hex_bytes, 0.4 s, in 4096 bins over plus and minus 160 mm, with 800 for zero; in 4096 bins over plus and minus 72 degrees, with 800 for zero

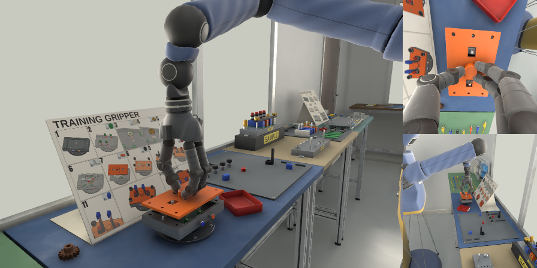R -45 243 612, 4 100 -2, 80 -4 -59, 18, tips 0 -21 176, 15 19 178, -15 18 178. Base. Camera 342, 0 19 98, 100 1 0

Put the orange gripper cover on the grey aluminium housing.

8007F9893800800800FBA800800800800800800800800800800800800
